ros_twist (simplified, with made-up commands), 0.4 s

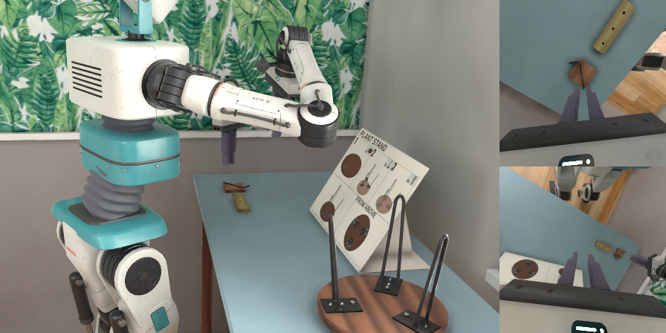R 372 -194 319, 6 31 -95, 21 93 31, 26. L 542 224 99, 0 0 -100, -98 -22 0, 18. Base. Camera -637 -1308 666, 61 74 -29, 77 -63 3

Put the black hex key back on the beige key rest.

right_twist: {linear: {x: 0.000, y: 0.000, z: 0.000}, angular: {x: 0.00, y: 0.00, z: 0.00}}
right_gripper: {position: 0.026}
left_twist: {linear: {x: 0.000, y: 0.001, z: 0.069}, angular: {x: 0.00, y: 0.00, z: 0.00}}
left_gripper: {position: 0.018}
cmd_vel: {linear: {x: 0.000, y: 0.000}, angular: {z: 0.000}}
